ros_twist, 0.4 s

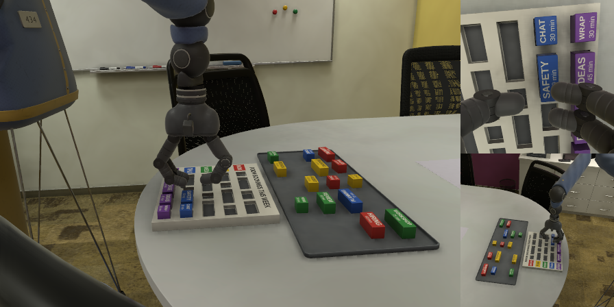R 582 -304 56, -3 0 -100, -100 4 3, 25, tips 0 -25 158, 15 23 160, -15 23 160. Base. Camera 690 -1074 359, -4 96 -29, 100 3 -3

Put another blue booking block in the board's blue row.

twist: {linear: {x: 0.152, y: 0.157, z: 0.007}, angular: {x: -0.01, y: -0.02, z: -1.40}}
gripper: {position: 0.027}
thumb: {thumb_x: 0.000, thumb_y: 0.000, thumb_z: 0.000}
index: {index_x: 0.000, index_y: 0.000, index_z: 0.000}
middle: {middle_x: 0.000, middle_y: 0.000, middle_z: 0.000}
cmd_vel: {linear: {x: 0.000, y: 0.000}, angular: {z: -0.002}}
